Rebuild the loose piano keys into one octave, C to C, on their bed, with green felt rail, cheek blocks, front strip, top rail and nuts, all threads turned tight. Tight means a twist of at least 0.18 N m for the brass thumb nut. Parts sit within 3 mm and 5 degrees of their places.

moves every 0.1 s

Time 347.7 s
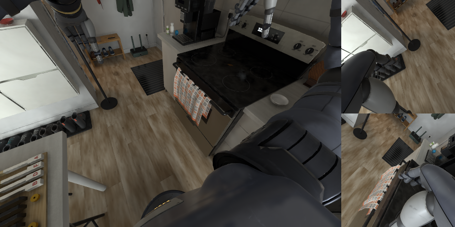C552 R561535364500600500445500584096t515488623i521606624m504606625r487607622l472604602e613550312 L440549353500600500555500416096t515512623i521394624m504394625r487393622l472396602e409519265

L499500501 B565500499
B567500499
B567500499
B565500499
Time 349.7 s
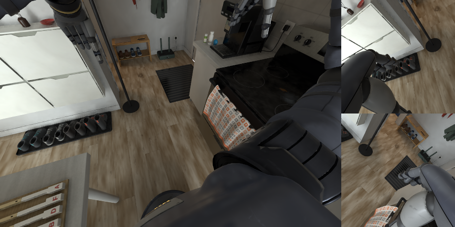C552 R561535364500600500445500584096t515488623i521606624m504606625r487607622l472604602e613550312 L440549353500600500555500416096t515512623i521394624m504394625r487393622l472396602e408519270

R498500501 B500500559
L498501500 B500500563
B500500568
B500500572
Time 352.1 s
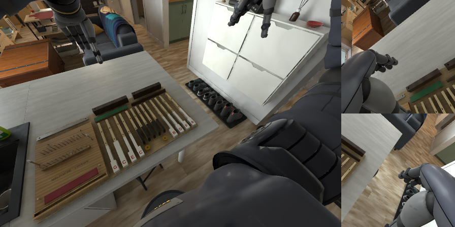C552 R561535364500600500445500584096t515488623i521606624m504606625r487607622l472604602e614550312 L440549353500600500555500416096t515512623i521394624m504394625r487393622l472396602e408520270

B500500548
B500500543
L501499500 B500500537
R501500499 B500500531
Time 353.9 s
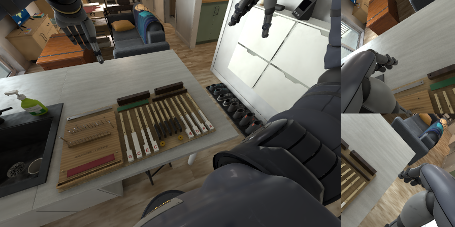C552 R561535363500600500445500584096t515488623i521606624m504606625r487607622l472604602e612550314 L440549353500600500555500416096t515512623i521394624m504394625r487393622l472396602e407519268

Le499514506
L500501500500500499500e499514505
L504503500500501494500e497509502
L508505500499502488500e494509499
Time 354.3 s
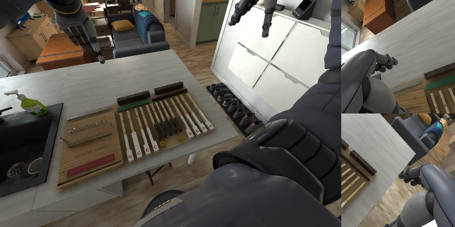C552 R561535363500600500445500584096t515488623i521606624m504606625r487607622l472604602e612550314 L442550353506600500554497416096t515512623i521394624m504394625r487393622l472396602e406524269

L512505500499503481500
L515505500500503474500
L518500500500502466500
L520493500501501461500
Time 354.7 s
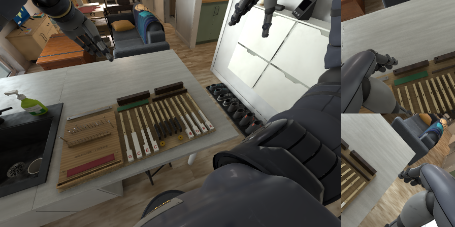C552 R561535363500600500445500584096t515488623i521606624m504606625r487607622l472604602e612550314 L450550353546589498545475414096t515512623i521394624m504394625r487393622l472396602e402533269

L517484500502499458500
L513476501502497457500
L504467503502495457500
L496462504502493457500
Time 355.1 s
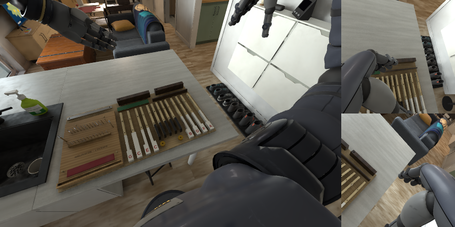C552 R561535363500600500445500584096t515488623i521606624m504606625r487607622l472604602e612550314 L456537354589545504527455415096t515512623i521394624m504394625r487393622l472396602e396546267

L485458505501491457500
L475456507501489456500
L463455508501487456500
L453457507500486457500
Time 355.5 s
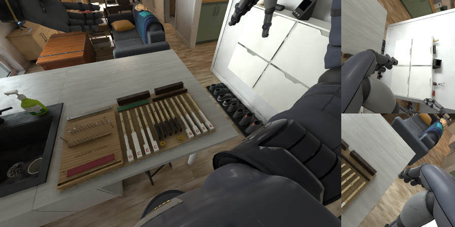C552 R561535363500600500445500584096t515488623i521606624m504606625r487607622l472604602e612550314 L444516358596483521508444417096t515512623i521394624m504394625r487393622l472396602e393558263

L442461507499485458500
L432466506499484458500
L423474504498483458500
L416482502497482458500
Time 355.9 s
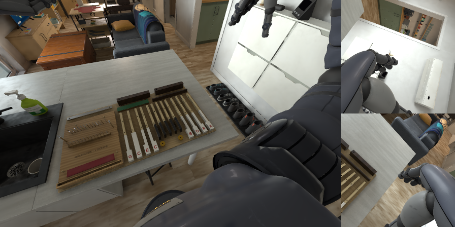C552 R561535363500600500445500584096t515488623i521606624m504606625r487607622l472604602e612550314 L413500361562433542492442419096t515512623i521394624m504394625r487393622l472396602e389566258

L411493499495482458500
L409501495495482459500e486509478
L412511491495482461500e486508476
L417518488494484464500e483500473
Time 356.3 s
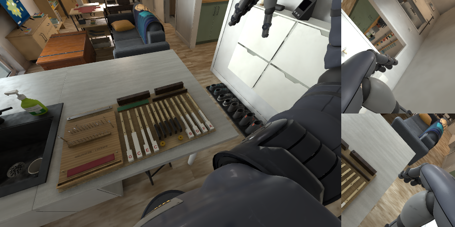C552 R561535364500600500445500584096t515488623i521606624m504606625r487607622l472604602e612550314 L373502360503418557479444420096t515512623i521394624m504394625r487393622l472396602e384571249

L429523486494486468500e481494471
L440525485495488472500e483492472
L448526485495489474500e490498482
L446532482494489472500e499512491
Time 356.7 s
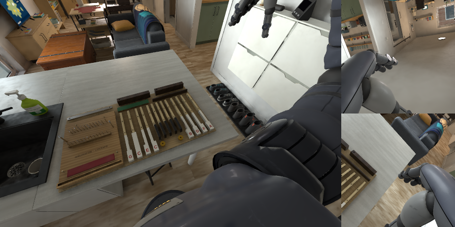C552 R561535364500600500445500584096t515488623i521606624m504606625r487607622l472604602e612550315 L345513353461430560471448420096t515512623i521394624m504394625r487393622l472396602e377569238

L439545476492487467500e503521494
L437556469491486462500
L441563463490485460500
L451567459490486460500
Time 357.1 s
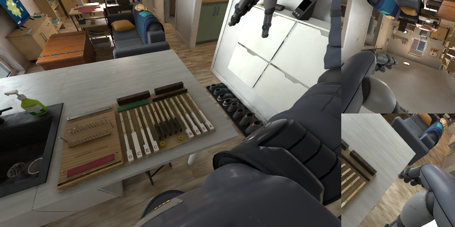C552 R561535363500600500445500584096t515488623i521606624m504606625r487607622l472604602e612550314 L318539339422471555461455420096t515512623i521394624m504394625r487393622l472396602e378578234

L462568456490487460500
L474566454490489460500
L485564453490490460500
L496560453490491461500
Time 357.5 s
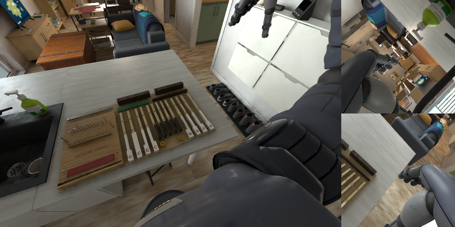C552 R561535363500600500445500584096t515488623i521606624m504606625r487607622l472604602e612550314 L308569319413528542451469419096t515512623i521394624m504394625r487393622l472396602e377582226

L505555453490493461500
L513547453491495461500
L521540454492496462500
L528531456493498463500
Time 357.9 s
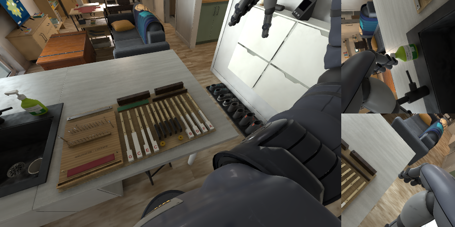C552 R561535364500600500445500584096t515488623i521606624m504606625r487607622l472604602e612550314 L316591299440574529445488418096t515512623i521394624m504394625r487393622l472396602e376585217

L533522457494500463500
L535513458495501464500
L537504459496503465500
L536496462498504467500
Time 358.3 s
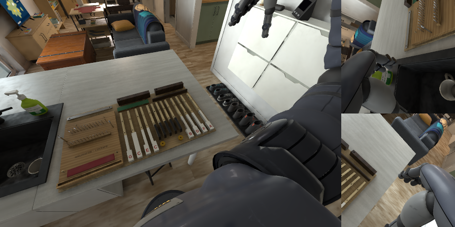C552 R561535364500600500445500584096t515488623i521606624m504606625r487607622l472604602e612550314 L332596280485596524443512419096t515512623i521394624m504394625r487393622l472396602e376586208

L531491467499505472500e499498482
L524489474500504478500e498495480
L518489481500503484500e498493481
L512492489501503490500e498493487
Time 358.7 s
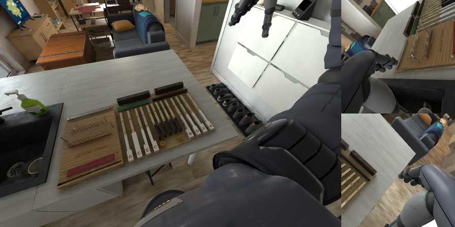C552 R561535364500600500445500584096t515488623i521606624m504606625r487607622l472604602e612550314 L343592270514596524444528422096t515512623i521394624m504394625r487393622l472396602e375585199

L505496496501502495500
hold
L500500501
hold
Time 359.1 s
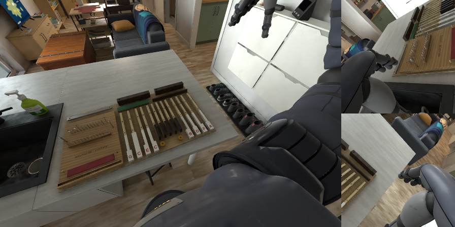C552 R561535363500600500445500584096t515488623i521606624m504606625r487607622l472604602e612551314 L344591269517595524444530422096t515512623i521394624m504394625r487393622l472396602e375584198

hold
L501499501501500501500
L501498504503501501500
L502497507505503502500e499498499
L503496510508504502500e499498497
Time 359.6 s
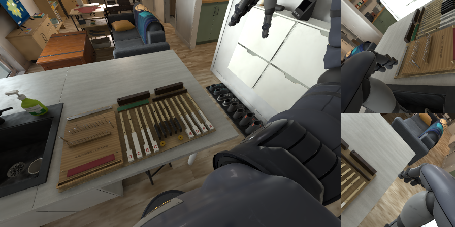C552 R561535363500600500445500584096t515488623i521606624m504606625r487607622l472604602e612551314 L344591271516595528442532425096t515512623i521394624m504394625r487393622l472396602e375584198

L504494512511505503500e500499497
L504492515513505504500e501500498
L505490517515505505500e500499498
L506489519518505505500e499499497
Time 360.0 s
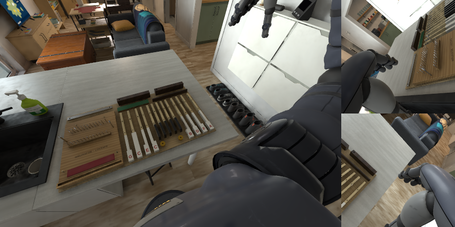C552 R561535364500600500445500584096t515488623i521606624m504606625r487607622l472604602e612550314 L346587278514589544435541436096t515512623i521394624m504394625r487393622l472396602e375583197

L507487521520505505500e500499496
L507485523522505506500e500499497
L506482524523504506500e500498497
L505480524524502505500e500499496
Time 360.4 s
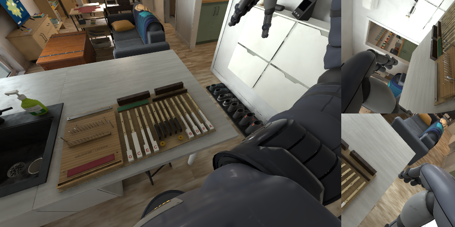C552 R561535364500600500445500584096t515488623i521606624m504606625r487607622l472604602e612551314 L349580289511572568427553456096t515512623i521394624m504394625r487393622l472396602e375582196

L504479524525499505500e500499495
L502479523526497505500e500499495
L498479522525494504500e500498495
L494481521524491504500e500498495
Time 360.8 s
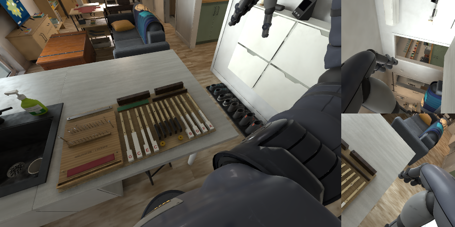C552 R561535364500600500445500584096t515488623i521606624m504606625r487607622l472604602e612550314 L349569300504543590425560474096t515512623i521394624m504394625r487393622l472396602e375581194

L489483519522487503500e500498494
L484488517519484502500e500498494
L479495515515481502500e500498494
L474503513511478502500e500498495
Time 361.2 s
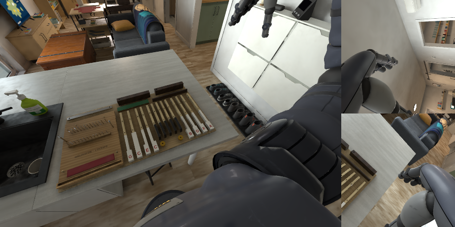C552 R561535363500600500445500584096t515488623i521606624m504606625r487607622l472604602e612550314 L342563308481517597428565475096t515512623i521394624m504394625r487393622l472396602e374580191

L470512510506475500500e501497492
L468520507500473499500e500496493
L470524505493474497500e499495494
L475522503489477495500e498493496
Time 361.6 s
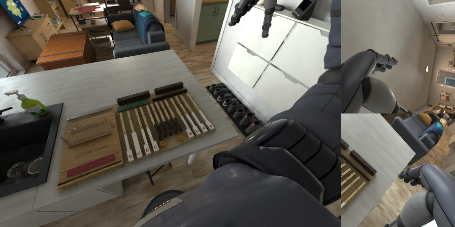C552 R561535363500600500445500584096t515488623i521606624m504606625r487607622l472604602e612550314 L327571311447517583443566450096t515512623i521394624m504394625r487393622l472396602e374578189

L483517502487480493500e498492497
L490512500486482492500
L496510497485484491500
L500511493484485490500e497489497
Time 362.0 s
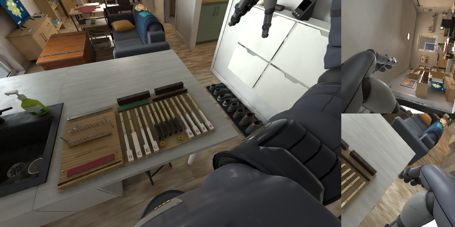C552 R561535363500600500445500584096t515488623i521606624m504606625r487607622l472604602e612550314 L321579310431539561467558425096t515512623i521394624m504394625r487393622l472396602e373575188

L502514488482486490500e497489498
L501519482480487489500e497489499
L495523474478487487500e498489497
L487525468479489485500e498489497
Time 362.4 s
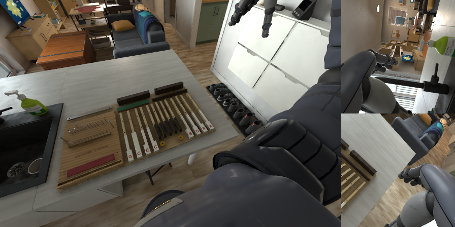C552 R561535363500600500445500584096t515488623i521606624m504606625r487607622l472604602e612550314 L321587301430564531492536407096t515512623i521394624m504394625r487393622l472396602e372570187

L483523466482493483500e498490498
L483519469486496483500
L487514473490499483500
L491509476493501484500
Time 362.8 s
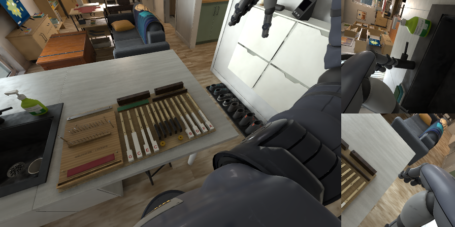C552 R561535363500600500445500584096t515488623i521606624m504606625r487607622l472604602e612550314 L315597287447584511505515401096t515512623i521394624m504394625r487393622l472396602e372567186

L495505479495503484500
L499501482498505485500
L502498484500507485500e499492498
L505496486501508486500e499492498
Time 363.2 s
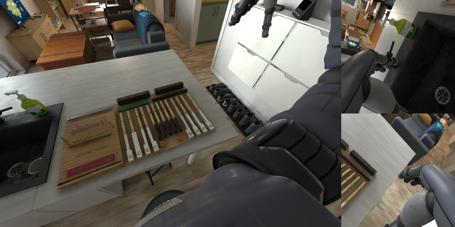C552 R561535363500600500445500584096t515488623i521606624m504606625r487607622l472604602e612550314 L315598279468594510500510401096t515512623i521394624m504394625r487393622l472396602e371564185

L510495489501510487500e499494500
L515495491502512488500e499496500
L519495492502514489500e500495498
L523496493502515490500e500497498
